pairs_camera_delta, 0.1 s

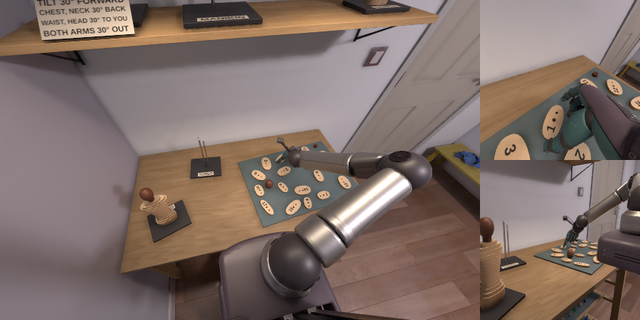R 239 -19 985, -33 31 89, 69 -57 46, 58, tips 14 -3 125, 15 97 126, 6 44 74, -10 40 66, -21 39 60. Base. Camera 805, 0 -62 -79

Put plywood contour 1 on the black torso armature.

position x=-3 y=+8 z=+14 rotation rx=+0.0 ry=+0.1 rz=+0.0 grip=-7 thumb thumb_x=+1 thumb_y=+7 thumb_z=+0 index index_x=+0 index_y=-8 index_z=+0 middle middle_x=+0 middle_y=+0 middle_z=+0 ring ring_x=+0 ring_y=+0 ring_z=+0 little little_x=+0 little_y=+0 little_z=+0 | base forward=+0 left=+0 turn_left=+0.0
